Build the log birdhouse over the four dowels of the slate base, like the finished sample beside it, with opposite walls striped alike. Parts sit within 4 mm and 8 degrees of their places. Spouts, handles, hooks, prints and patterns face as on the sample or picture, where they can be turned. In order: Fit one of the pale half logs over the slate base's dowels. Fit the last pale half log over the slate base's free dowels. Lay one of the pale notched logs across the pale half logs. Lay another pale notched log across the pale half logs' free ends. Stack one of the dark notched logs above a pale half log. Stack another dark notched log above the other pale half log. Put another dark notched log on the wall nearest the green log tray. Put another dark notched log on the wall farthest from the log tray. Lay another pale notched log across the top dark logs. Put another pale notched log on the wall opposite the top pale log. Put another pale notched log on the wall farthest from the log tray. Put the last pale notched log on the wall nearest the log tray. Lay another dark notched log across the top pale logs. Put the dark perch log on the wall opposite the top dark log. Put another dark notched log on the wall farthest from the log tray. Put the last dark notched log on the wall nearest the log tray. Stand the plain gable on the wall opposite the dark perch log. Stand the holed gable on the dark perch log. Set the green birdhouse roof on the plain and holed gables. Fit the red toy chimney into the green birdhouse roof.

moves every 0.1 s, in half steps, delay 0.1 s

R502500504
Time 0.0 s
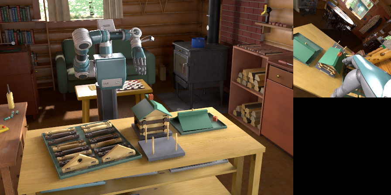C520 R491621712500600499524499403096t515488623i521606624m504606625r487607622l472604602e409573704

Rm500498500
Ri498500500m500481499r500489501l500498501
Ri496500500m500456485r500458494l502476507
Ri495500500m502444462r502436467l506446496
Ri496500500m502457456r503447447l507438468
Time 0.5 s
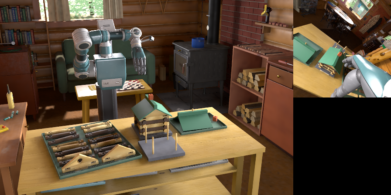C520 R491621712500600499524499403087t515488623i518605624m504575619r487580621l473591608e409573704

Rm502480467r502475452l504460454
Rl502486464
Rm500498493r500500493
Rm500500495r500500498l501500497
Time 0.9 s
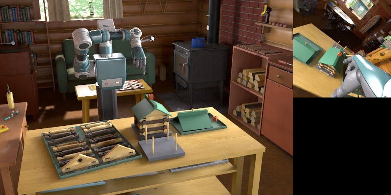C520 R491621712500600499524499403072t515488623i515605624m506544579r490540569l478538566e409573704

R502498501l501500498
R502488501r500500499l501500498e489492491
R502474504e489478491
R502462504l500500498e491466492
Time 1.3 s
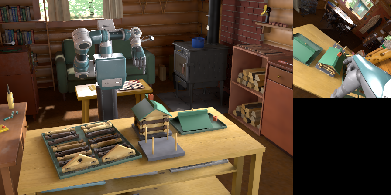C520 R491620712500600499524499403072t515488623i515605624m506544574r490540567l479538562e409572704

R502454504e490462493
R501446503e487458494
R501450503l500501499e488460492
R502456504e489462491
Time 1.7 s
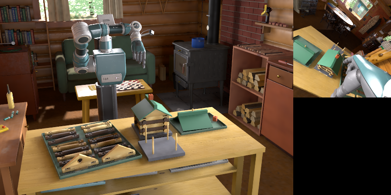C520 R491611712500600499524499403072t515488623i515605624m506544574r490540566l479538561e409563704

R502460504e491462492
R502458504e489462491
R502458504e489462491
R503456502e489462491
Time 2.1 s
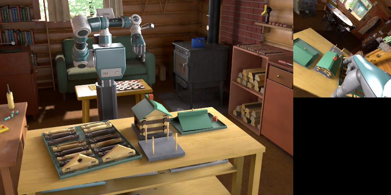C520 R491601712500600499524499403072t515488623i515605624m506544574r490540566l478539560e409553704

R503458502e489462491
R501458503e488462492
R501460503e488464492
R502460504e489464491
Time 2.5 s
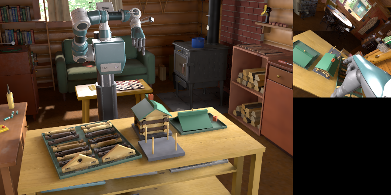C520 R491592712500600499524499403072t515488623i515605624m506544574r490540566l478539560e409544704

R502460504e490464489
R502466504e490464489
R502476504e489474488
Re490490489
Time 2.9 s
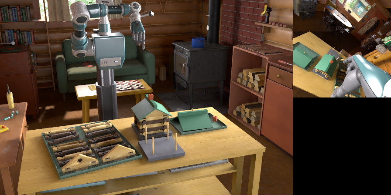C520 R490583712500600499524499403072t515488623i515605624m506544574r490540566l478539560e409534704

hold
hold
hold
hold
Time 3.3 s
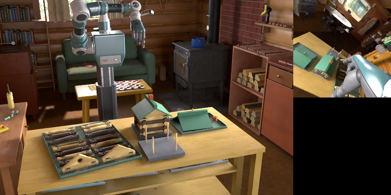C520 R491583712500600499524499403072t515488623i515605624m506544574r490540566l478539560e409534704

B500500503
B499500511
B498500522
B496501535
B495501546
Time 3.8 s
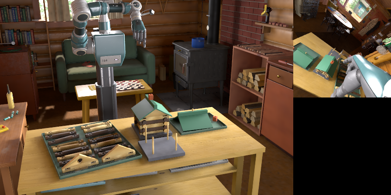C520 R492582714500600499527499404072t515488623i515605624m506544574r490540566l478539560e412534704

B494501557
R502500504 B493500565
B492501572
B492501576
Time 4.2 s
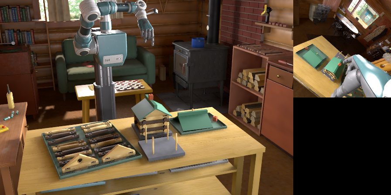C520 R503582727500600499542499409072t515488623i515605624m506544574r490540566l478539560e425533704

B492501579
B492500581
B491500581
B492501579
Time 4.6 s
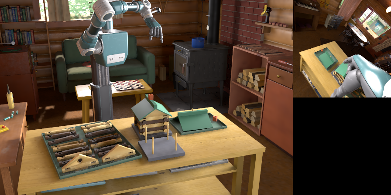C520 R515582752500600499564499423072t515488623i515605624m506544574r490540566l478539560e447533711

B492501574
B492501569
B493501561
B495501550
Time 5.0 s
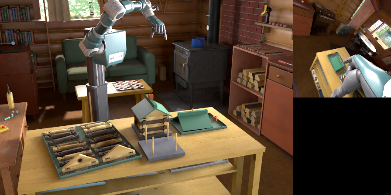C520 R518582771501600500577499436072t515488623i515605624m506544574r490540566l478539560e459534718

B496501539
B497500528
B499500517
B500499508
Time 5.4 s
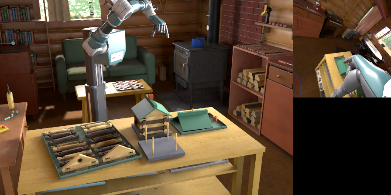C520 R520582785501600500584499446072t515488623i515605624m506544574r490540566l478539560e468534724

B501498508
B502497518
B503495532
B504494545
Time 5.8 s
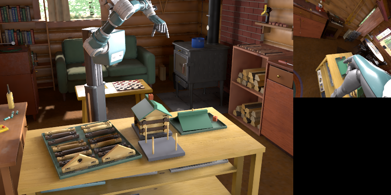C520 R520582788501600500587499450072t515488623i515605624m506544574r490540566l478539560e472534725

B505492555
B506491563
B507489570
B507489576
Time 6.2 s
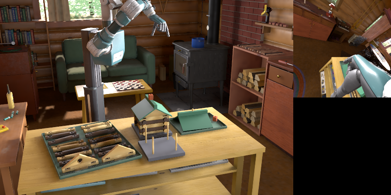C520 R521582800501600500594499465072t515488623i515605624m506544574r490540566l478539560e484534731

B508489580
B508489581
B508488581
B508488579
